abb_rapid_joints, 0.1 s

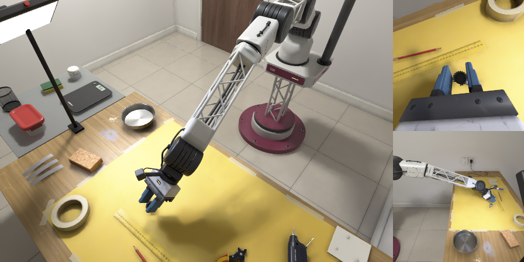R joints -8 58 17 37 -33 23 -138, 1371 152 66, 75 -11 -65, -15 -99 0, 31. Camera 1545 502 778, -52 -45 -73, -66 75 0
MoveAbsJ [-8.1,58.2,16.7,37.4,-33.2,23.1,-137.9], vmax, fine, tool0;
g_MoveTo 30.6;

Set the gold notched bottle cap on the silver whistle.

MoveAbsJ [-7.4,57.5,17.8,38.5,-33.9,21.7,-137.4], vmax, fine, tool0;
g_MoveTo 22.0;
